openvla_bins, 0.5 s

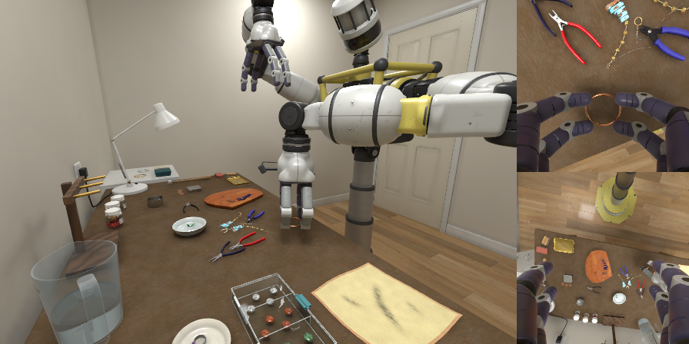R 25 -385 1043, 2 97 24, 60 17 -78, 202, tips 29 -117 235, 29 116 235, -29 116 235, -29 -116 235. L 113 167 768, 0 98 21, 7 -21 98, 41, tips 30 34 211, 29 -33 210, -29 -30 210, -29 32 210. Camera 381, -2 -97 -24

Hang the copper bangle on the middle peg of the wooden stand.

128 128 128 128 128 128 255 128 128 128 128 128 128 128 128 128 128 128 128 64 79 113 89 159 161 34 128 128 128 128 128 128 128 128 128 128 128 128
